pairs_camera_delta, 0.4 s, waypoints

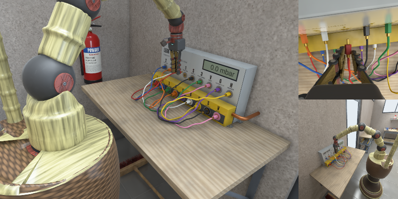R 155 -166 1154, 7 87 48, 50 39 -78, 16. Base. Camera 527, 4 -90 -43

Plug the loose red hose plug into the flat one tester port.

position x=+14 y=+18 z=+21 rotation rx=+0.8 ry=-4.6 rz=-2.3 grip=-16 | base forward=+0 left=+0 turn_left=+0.0
